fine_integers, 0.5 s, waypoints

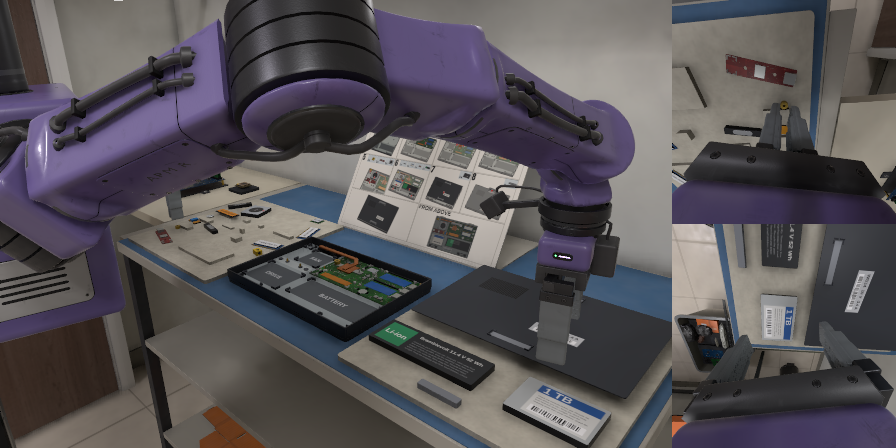R 555 -407 116, 0 0 -100, 87 50 0, 94. L 316 499 48, 1 0 -100, -1 100 0, 13. Base. Camera 94 -742 445, 44 83 -35, 87 -48 -4
55549,-40681,11631,15708,27195,-68,9400,31609,49894,4788,-92,31357,-51,1330,0,0,0

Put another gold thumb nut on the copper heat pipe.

55549,-40671,11635,15702,27195,-71,9400,30719,49673,3447,-4216,31230,44,1330,-11,13,0
